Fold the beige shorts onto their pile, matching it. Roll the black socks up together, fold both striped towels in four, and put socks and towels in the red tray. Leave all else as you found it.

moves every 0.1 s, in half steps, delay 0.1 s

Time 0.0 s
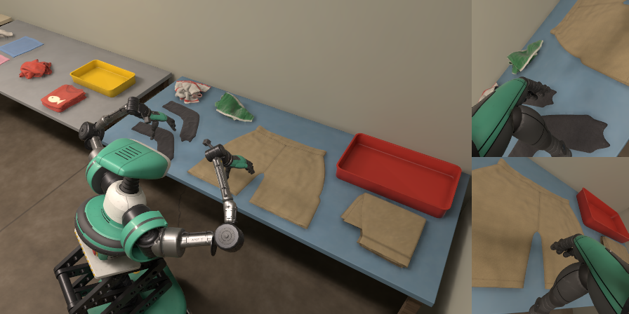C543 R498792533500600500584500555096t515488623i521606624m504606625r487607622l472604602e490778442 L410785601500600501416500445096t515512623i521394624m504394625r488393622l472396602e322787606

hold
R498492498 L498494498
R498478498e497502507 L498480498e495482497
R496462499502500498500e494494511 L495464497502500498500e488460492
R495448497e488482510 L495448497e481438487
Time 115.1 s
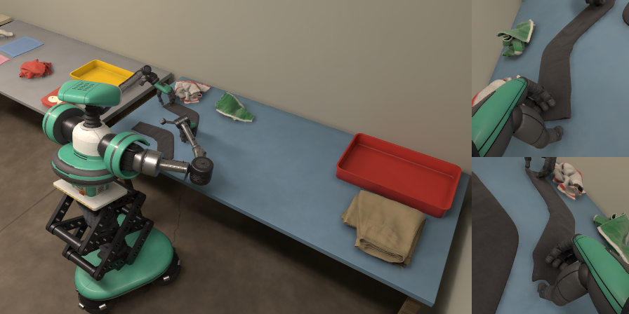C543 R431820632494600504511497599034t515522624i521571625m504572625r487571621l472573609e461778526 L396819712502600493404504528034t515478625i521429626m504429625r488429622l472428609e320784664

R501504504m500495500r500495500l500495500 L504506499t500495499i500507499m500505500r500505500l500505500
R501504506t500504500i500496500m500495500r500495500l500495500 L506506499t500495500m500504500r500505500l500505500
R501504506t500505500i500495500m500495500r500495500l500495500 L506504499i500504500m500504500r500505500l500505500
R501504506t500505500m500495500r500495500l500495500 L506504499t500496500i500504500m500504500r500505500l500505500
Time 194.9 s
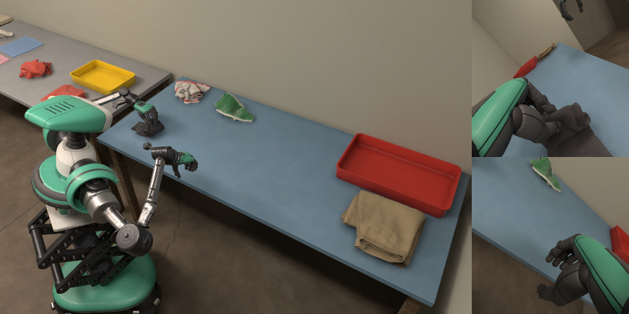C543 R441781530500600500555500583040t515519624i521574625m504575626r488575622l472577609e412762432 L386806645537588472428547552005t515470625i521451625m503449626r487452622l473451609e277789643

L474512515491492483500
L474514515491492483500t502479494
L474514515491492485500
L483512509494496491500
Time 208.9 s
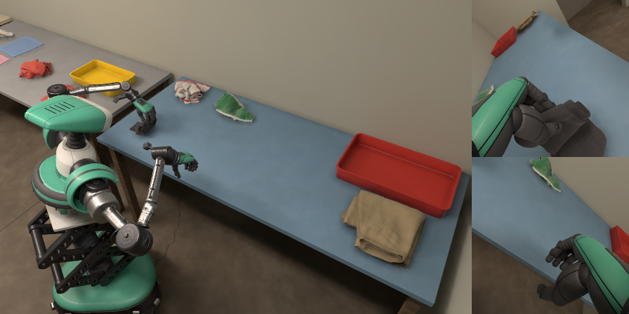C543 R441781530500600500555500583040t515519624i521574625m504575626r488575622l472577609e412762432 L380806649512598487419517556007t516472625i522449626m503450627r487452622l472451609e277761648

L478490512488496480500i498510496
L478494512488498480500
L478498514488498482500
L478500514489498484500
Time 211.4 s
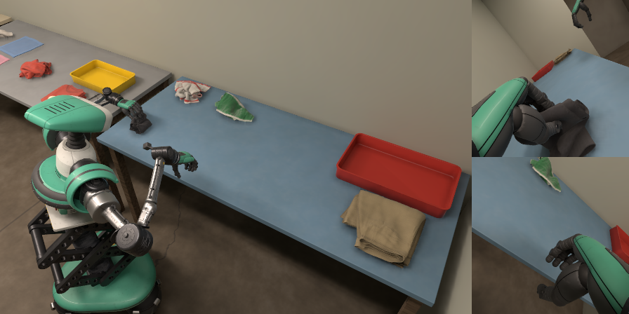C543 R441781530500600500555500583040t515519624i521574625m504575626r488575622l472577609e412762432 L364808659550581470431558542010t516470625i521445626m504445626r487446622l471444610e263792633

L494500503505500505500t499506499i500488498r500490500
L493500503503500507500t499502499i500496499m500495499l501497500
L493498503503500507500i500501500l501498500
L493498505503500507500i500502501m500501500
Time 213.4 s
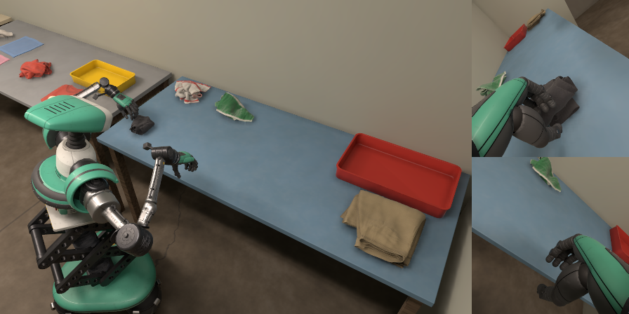C543 R441782530500600500555500583040t515519624i521574625m504575626r488575622l472577609e412762432 L352809667516598490416519551029t515475624i521431625m504431625r487430622l472428609e262783636

L502480500506500509500
L502470500506500509500
L502462500506500509500
L502454498506500509500
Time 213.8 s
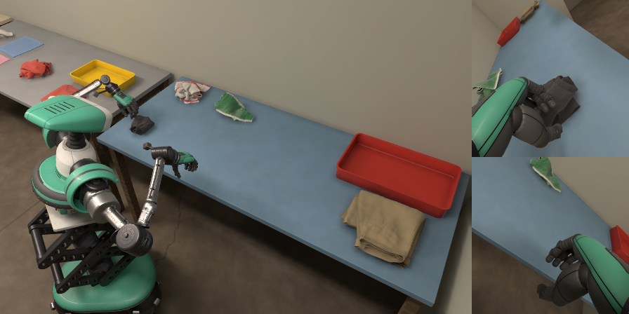C543 R441782530500600500555500583040t515519624i521574625m504575626r488575622l472577609e412762432 L352805667509599495415510551029t515475624i521431625m504431625r487430622l472428609e263780638

L502452498506500509500
L502448500506500509500
L502450500504500509500
L500466500
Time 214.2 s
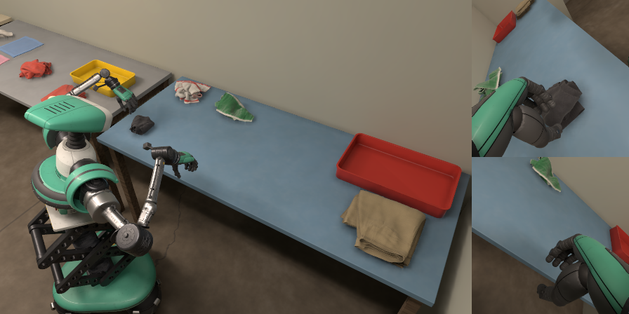C543 R441782530500600500555500583040t515519624i521574625m504575626r488575622l472577609e412762432 L352796667503600499414503552029t515475624i521431625m504431625r487430622l472428609e265776641

hold
hold
hold
B502498502
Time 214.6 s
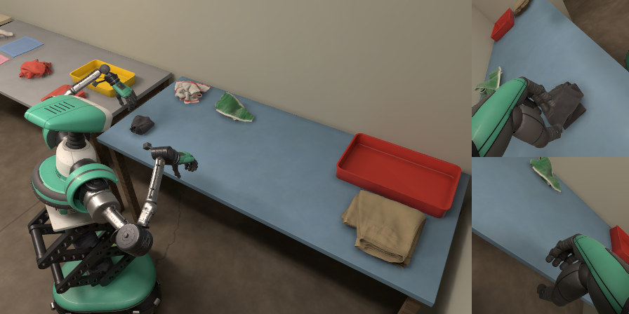C543 R441782530500600500555500583040t515519624i521574625m504575626r488575622l472577609e412762432 L352792667500600500414500552029t515475624i521431625m504431625r487430622l472428609e267774642

B507492509
B514484520
B522475531
L506500499502500502500 B530467541
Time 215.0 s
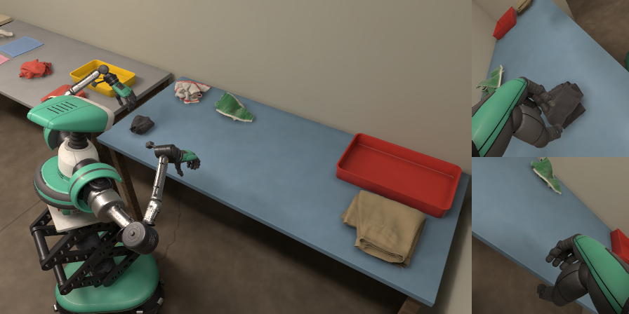C543 R445781533500600500552500585040t515519624i521574625m504575626r488575622l472577609e418762433 L351792666501600500413501549029t515475624i521431625m504431625r487430622l472428609e267774640

B536460549
B540455555
B543452558
B545451560
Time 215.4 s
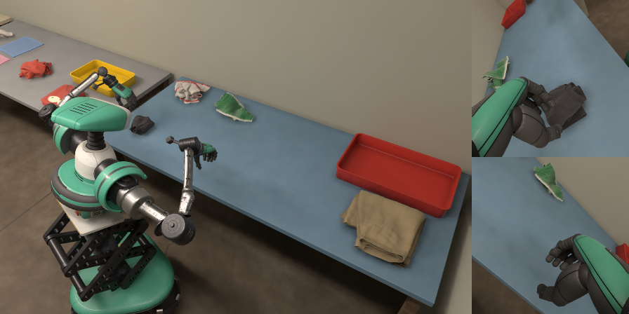C543 R464781545500600500540500592040t515519624i521574625m504575626r488575622l472577609e448762441 L352792664500600501407500536029t515475624i521431625m504431625r487430622l472428609e272774627

B545452560
B543454558
B539458553
B534463547
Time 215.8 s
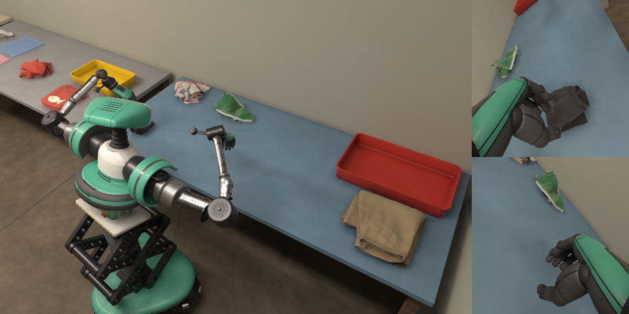C543 R484782562500600500524500597040t515519624i521574625m504575626r488575622l472577609e485762457 L354792662500600501402500520029t515475624i521431625m504431625r487430622l472428609e281774611

B528469538
B520477528
B512486517
hold
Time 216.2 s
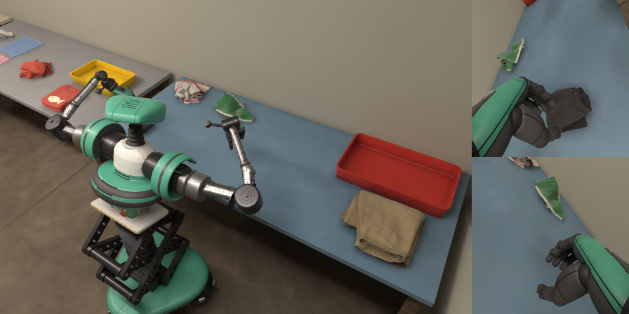C543 R494782575499600500515500599040t515519624i521574625m504575626r488575622l472577609e508762472 L355792660499600500401499510029t515475624i521431625m504431625r487430622l472428609e288774602

hold
hold
hold
hold
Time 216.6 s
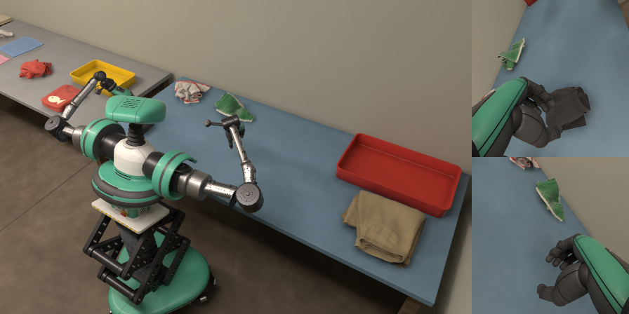C543 R494781575500600500514500599040t515519624i521574625m504575626r488575622l472577609e510762474 L354792660500600501400500510029t515475624i521431625m504431625r487430622l472428609e289774601

hold
hold
hold
R508498533502504500500t500496500i500504500m500503500r500504500l500504500 L511474502500496498500t500505500i500495500m500495500r500496500l500495500
R517498566506508499500t500495500i500505500m500505500r500505500l500505500 L521450504499490496500t500511500i500490500m500489500r500490500l500491500
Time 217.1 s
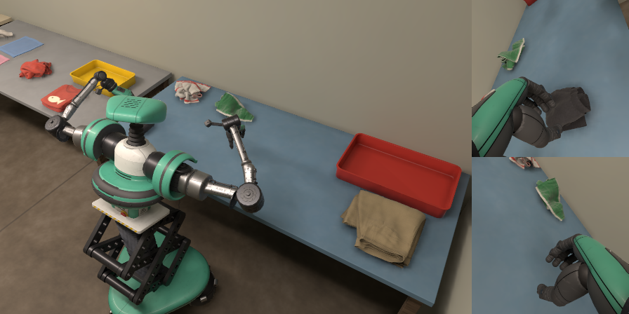C543 R494781575500600500514500599040t515519624i521574625m504575626r488575622l472577609e510762474 L355792660500600500400500510029t515475624i521431625m504431625r487430622l472428609e289774601

R521498588508510499500 L532438506499488494500l500491500
R521498588508512499500 L534442506499488494500
R518498586507512497500 L535446503501488494500
R518500586507512497500 L535452502501488494500
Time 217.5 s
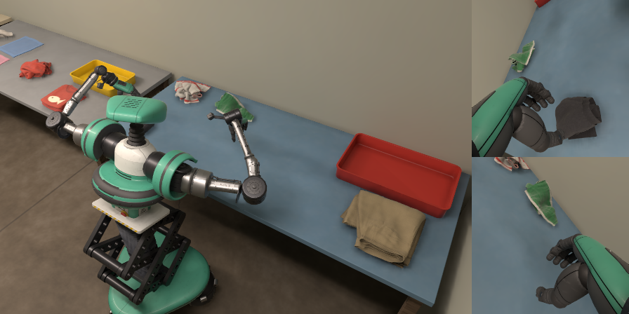C543 R498781590500600504520496598050t515515624i521579625m504580626r487579622l472581609e515768490 L360781661503600500400503503049t515485624i521421625m504421625r487420622l472419609e290769605

R520502586509512496500 L539458501499486496500
R518506586511512496500e499510567 L543460502500486498500
R518508584511510496500 L547462501500486498500
R518512584511510494500 L549464499501486496500
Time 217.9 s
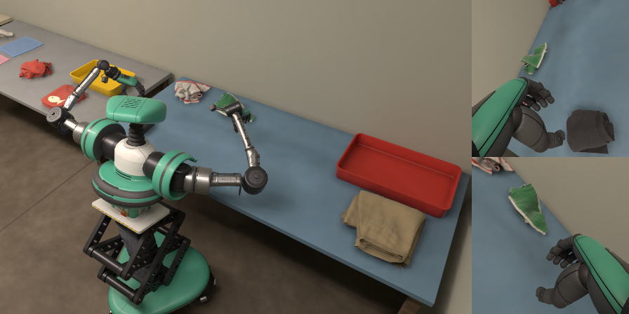C543 R502782608503600509528490596050t515515624i521579625m504580626r487579622l472582609e516772505 L368772661505600500400505494050t515486624i521421625m504420625r487420622l472418609e292764608

R518516584511512496500 L552468496502486498500
R516520584511512496500 L554470496502486498500
R516522584513512495500 L558472495500486498500
R516526584511512494500 L560474495499486496500
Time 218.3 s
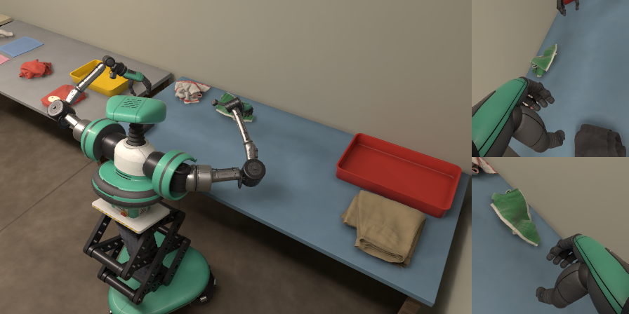C543 R505785625506599515535483592050t515515624i521579625m504580626r487579622l472582609e514774518 L378766661507600501402507484050t515486624i521421625m504420625r487420622l472418609e295757611

R516528584511512494500 L564478494502486498500
R515528579511512496500e479508553 L560484495502486498500
R510518551 L540490496
L516496497500496498500
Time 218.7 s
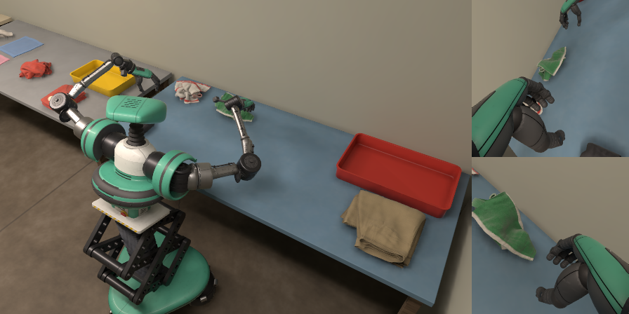C543 R508790642510597521541476588050t515515624i521579625m504580626r487579622l472582609e509777530 L391761660508600502404508474050t515486624i521421625m504420625r487420622l472418609e299749614

hold
R502498498502500498500
hold
hold
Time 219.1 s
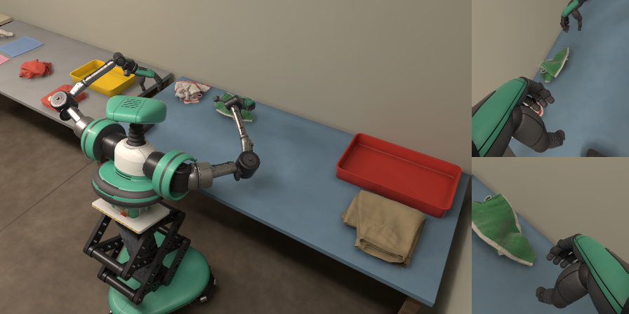C543 R509791644511597523542474587050t515515624i521579625m504580626r487579622l472582609e509777532 L393761660508600502404509473050t515486624i521421625m504420625r487420622l472418609e299748614

hold
L495500505500498500500
L486504513502494500500
L477508521502488500500
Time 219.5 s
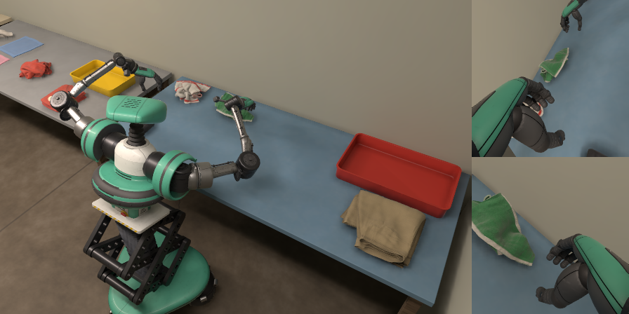C543 R509791644512597523542474587050t515515624i521579625m504580626r487579622l472582609e509777532 L393761660508600502404509472050t515486624i521421625m504420625r487420622l472418609e299748614

L469512528502484500500
L460516536502480500500
L451520542502476500500
L446526547502472500500
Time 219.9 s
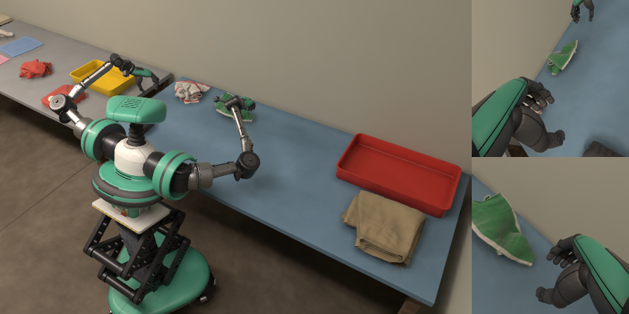C543 R509791644512597523542474587050t515515624i521579625m504580626r487579622l472582609e509777532 L387763666509600504408510463050t515486624i521421625m504420625r487420622l472418609e297752613

L444532549500470500500
L445540551500470498500
L448548550500470498500e487542486
Re500504502 L458554547499470496500e497560494
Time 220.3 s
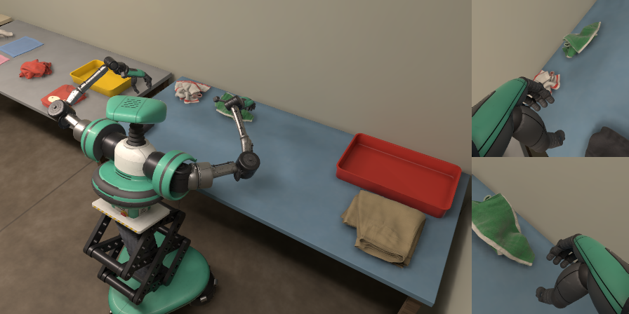C543 R509791644512597523542474587050t515515624i521579625m504580626r487579622l472582609e509777532 L376770676509599506417510445050t515486624i521421625m504420625r487420622l472418609e294759610

L472560544497472496500e507568503
L488564545499474496500e516576509
L509578545497474496500e528578519
L530576539498480498500e537572525
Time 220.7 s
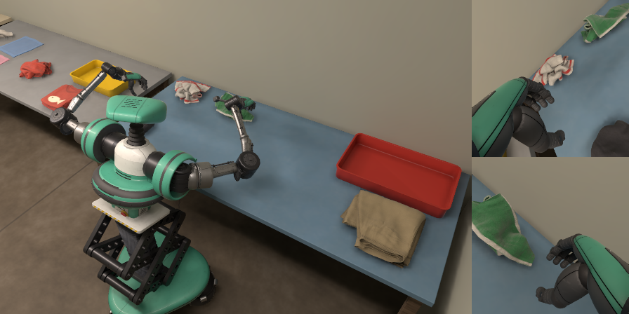C543 R509790644512597523542474587050t515515624i521579625m504580626r487579622l472582609e509777532 L369780685510599507429512430050t515486624i521421625m504420625r487420622l472418609e294770610

L551558533502486498500e544560528
L572548525504490499500e553554533
L589534520508494500500
L605520515511498502500
